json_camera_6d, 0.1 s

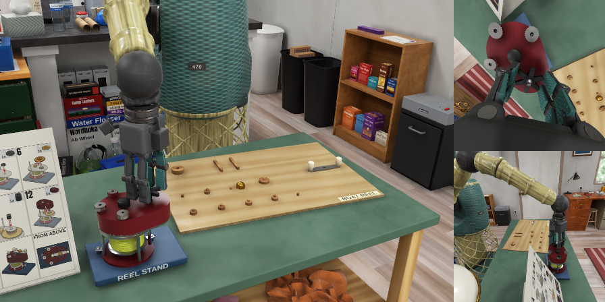R -162 71 940, -1 91 42, 42 -38 83, 48. Camera 631, 2 -91 -42
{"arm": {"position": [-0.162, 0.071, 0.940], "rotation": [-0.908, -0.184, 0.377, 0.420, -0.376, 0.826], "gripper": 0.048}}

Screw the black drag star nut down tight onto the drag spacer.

{"arm": {"position": [-0.162, 0.072, 0.942], "rotation": [-0.668, -0.325, 0.669, 0.744, -0.269, 0.612], "gripper": 0.038}}
